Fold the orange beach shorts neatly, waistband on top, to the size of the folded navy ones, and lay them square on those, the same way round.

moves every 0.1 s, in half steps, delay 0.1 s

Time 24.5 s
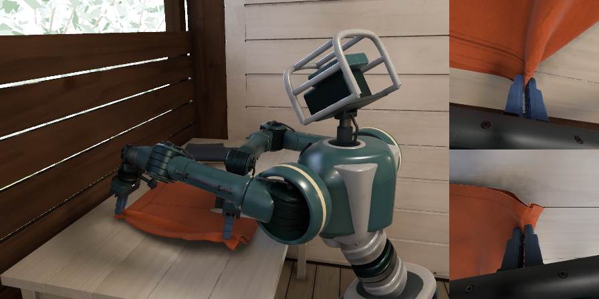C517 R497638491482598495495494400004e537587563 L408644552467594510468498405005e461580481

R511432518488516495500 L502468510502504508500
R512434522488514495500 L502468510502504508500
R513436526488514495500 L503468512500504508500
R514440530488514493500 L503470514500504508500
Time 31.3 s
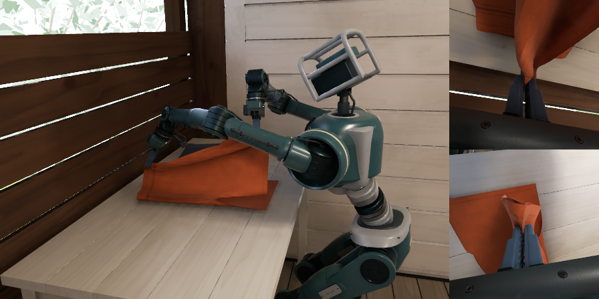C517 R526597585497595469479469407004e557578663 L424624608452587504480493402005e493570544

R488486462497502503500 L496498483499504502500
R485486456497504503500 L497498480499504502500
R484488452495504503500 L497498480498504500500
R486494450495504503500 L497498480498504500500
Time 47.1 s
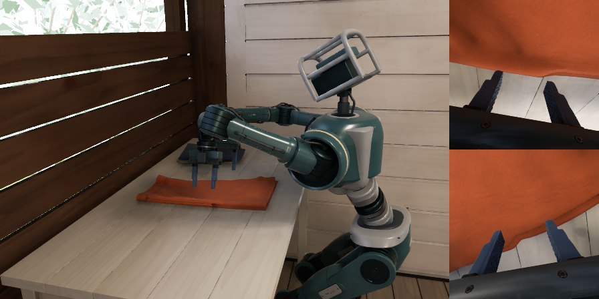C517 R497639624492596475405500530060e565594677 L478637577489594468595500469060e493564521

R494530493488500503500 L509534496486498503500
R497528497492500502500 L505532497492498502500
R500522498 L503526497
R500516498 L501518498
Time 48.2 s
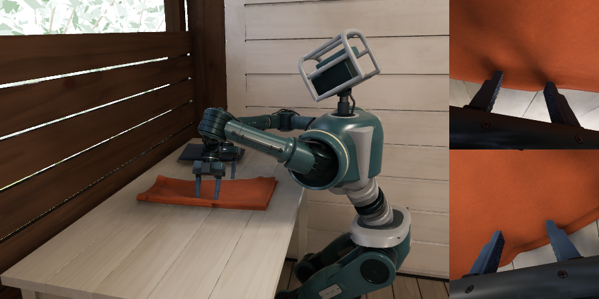C517 R496647623490594467404500530060e566601678 L480646575488591459596500471060e492568528

R500508498 L499508496
R500508498 L499508496
R500508498 L499508496
R498508499 L499508496
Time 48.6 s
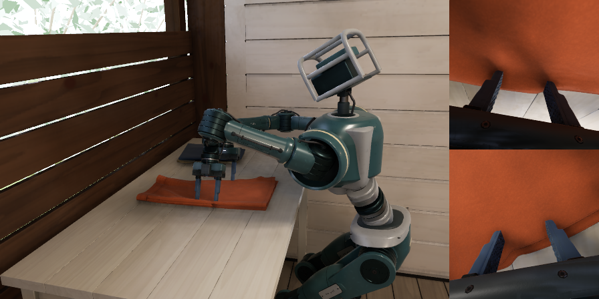C517 R496648622490594467404500529060e566602678 L480647575488591460596500471060e491569527

R497506497 L499508496
R499506496 L499508496
R500508498 L499508496
R500508498 L499508496
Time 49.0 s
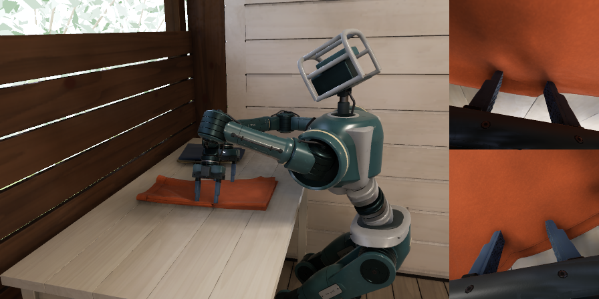C517 R495650621490594467404500530060e566603678 L480649574488591460596500470060e491569527

R499508496 L499508496
R499510496 L499508496500500500500
hold
hold
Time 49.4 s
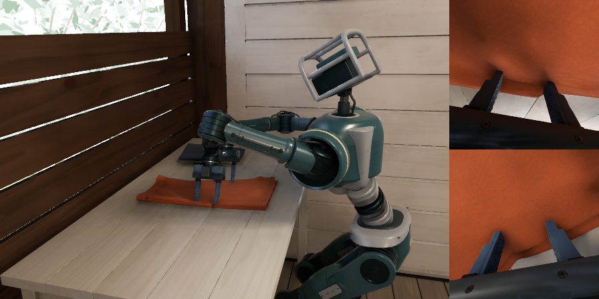C517 R495650621490594467404500530060e566603677 L480649574487591460595500470059e491570527

hold
R500508498500500500493 L499508496498500499494
hold
hold
L500508498500500500500
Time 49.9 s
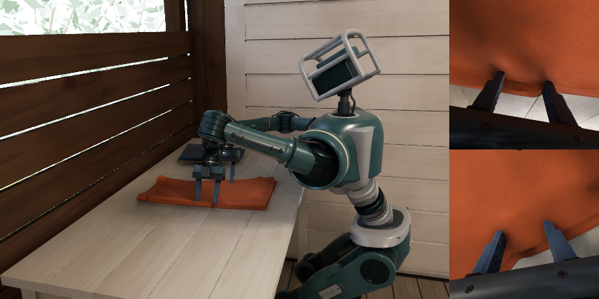C517 R495650621489594467404499530053e566603677 L480649574487591460595500470054e491570527

R500508500500500498496 L500508498500500500495
hold
R500508500500500500493 L500508498500500498494
R500510498
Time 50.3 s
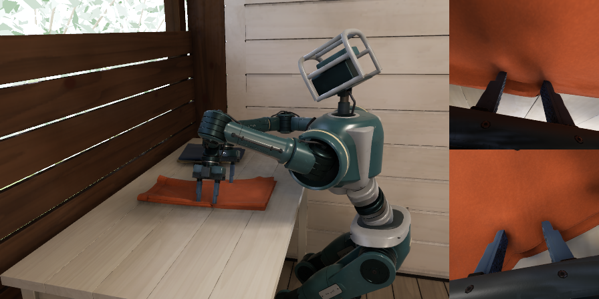C517 R495650621490594467404500530050e566603677 L480649574487591460595501470050e491570527

R500510500501500498495 L500508498500500500494
hold
R500508500500500500494 L500508498500500498495
hold
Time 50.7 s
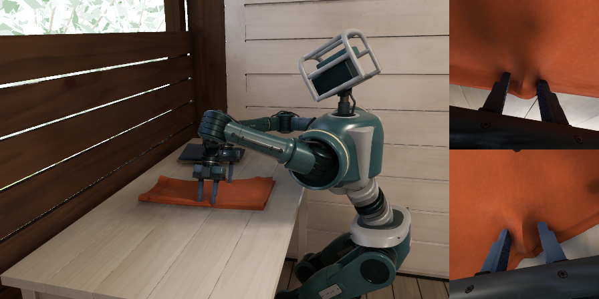C517 R495650621490594467404500530039e565603677 L480649574487591460595501470039e491569527

R500510500500500500495 L500508498500500500493
hold
R500510502501500498494 L500508498500500498495
hold
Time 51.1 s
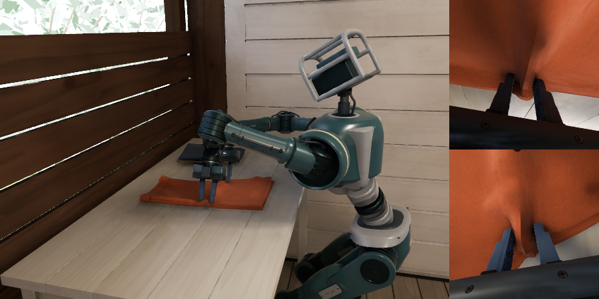C517 R495650621489594467404499530029e566603677 L480649574487591460595501470029e491569527

R500510500500500498494 L498508499500500500493
R500510500500500500500
R500510502500500500494 L500508498500500498494
hold
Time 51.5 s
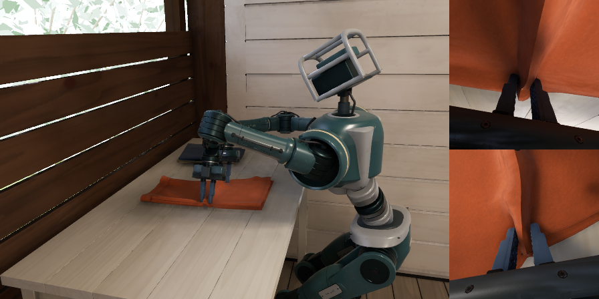C517 R495650621489594467404500530019e566603677 L480649574487591460595501470020e491569527

R500510500501500498492 L501510498500500498492
R500510500501500498492 L501510498500500498492
R502510501501500498494 L500510498500500498495
R502510501500500498494 L500508498500500498495
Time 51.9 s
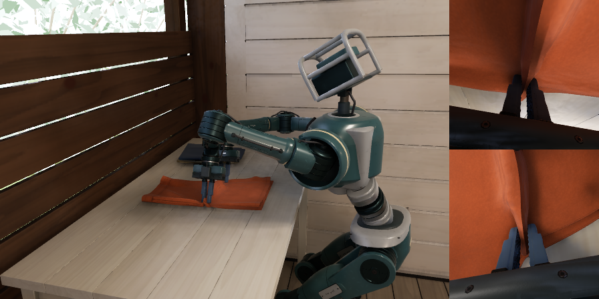C517 R495650621489594467404499530012e565603677 L480649574487591460595500470009e491570527

hold
hold
hold
R502512500
hold
R502510501
hold
hold
L500510498
R502512500
L500508498
R502510501
hold
hold
hold
R502512500
hold
R502510501
hold
L500510498
hold
R502512500 L500508498
hold
R502510501
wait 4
R502512500
L500510498
R502510501
hold
L500508498
hold
R502512500
hold
R502510501
hold
hold
L500510498
hold
L500508498
hold
R502512500
hold
R502510501
hold
L500510498
hold
hold
R502508500 L500506498
R502496501e500488500 L500496498e498488500
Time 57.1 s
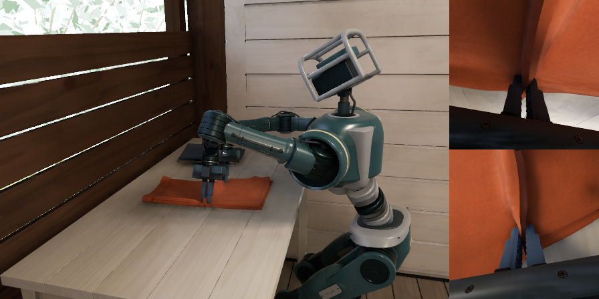C517 R495650621489594467404499530008e566603677 L480649574487591460595500470008e491570527

R502480501e500472500 L500480498e498472500
R502462500e500460500 L500462498e500460500
R500450500e500454500 L500450498e501454498
R500446502e500452500 L500446500e501452498
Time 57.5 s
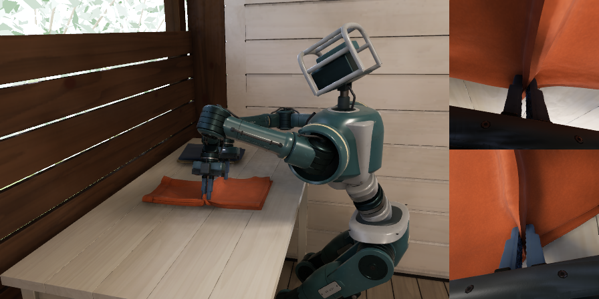C517 R495646621490594467404500530007e566598677 L480644574488591460595500470008e491564526

R500452502e500454500 L500452500e500456500
R500458502e500456500 L500458500e500458502
R500464500e500460500 L500464498e500462502
R500466500e500464500 L500466498e500464500
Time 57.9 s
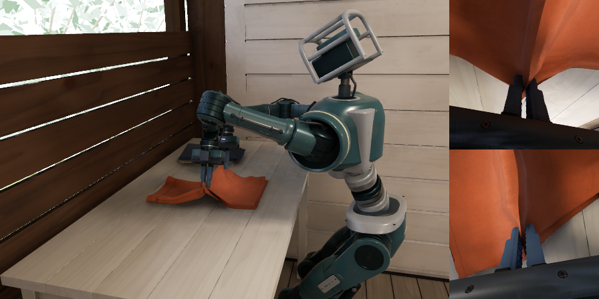C517 R495635621490594467404500530007e566587677 L480633574488591460595500470008e491554526

R500464500e500464500 L500464500e500464500
R500462502e500464500 L500464500e500464502
R500464502e500464500 L500466500e500464502
R498472500e500468500 L500472500e499468502
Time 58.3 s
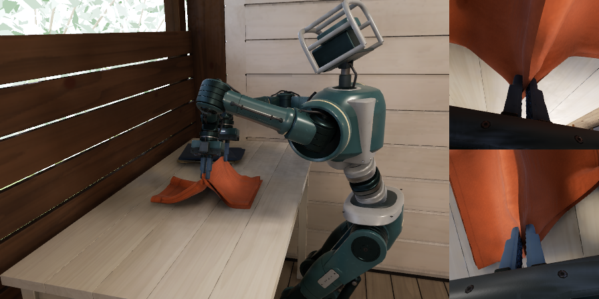C517 R495627621490594467404500530007e565579677 L480625574488591460595500470008e491546526

R500486500e500478500 L500486498e497478503
Re502492500 Le499492502
R500500502 L500500500
hold
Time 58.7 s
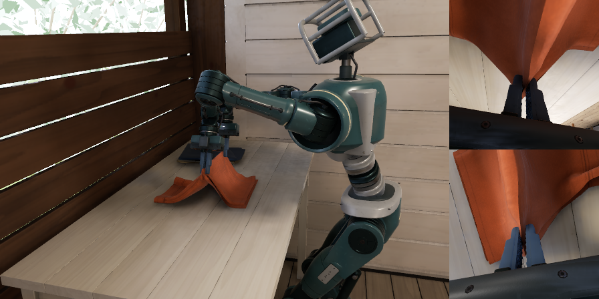C517 R495623621490594467404500530007e566575677 L480622574488591460595500470008e491541527

hold
hold
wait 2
R500494500502502501500 L500496500499500502500
R500488500502504501500 L500490500499502502500
